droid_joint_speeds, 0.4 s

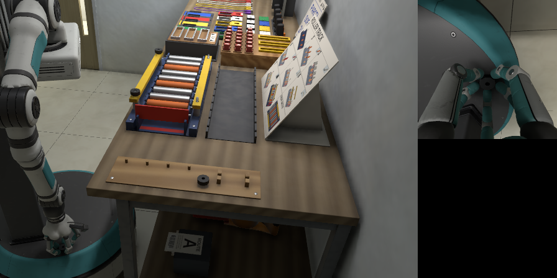R joints 99 109 91 1 -19 68, 22 -220 279, 0 0 -100, -98 -21 0, 33, tips 0 -24 146, 23 -7 147, 14 20 146, -14 19 147, -23 -7 147. Torso joints 609. Base. Camera 221 -1242 1425, 26 78 -56, 96 -27 6

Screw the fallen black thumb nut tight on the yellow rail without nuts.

[0.00, 0.00, 0.00, 0.00, 0.00, 0.00, 0.84, 0.000, 0.009, -0.002, -0.013, 0.004, -0.005, -0.007, -0.009, -0.003, 0.008, -0.010, -0.004, 0.013, 0.004, -0.005, 0.000, 0.000, 0.000, 0.000]
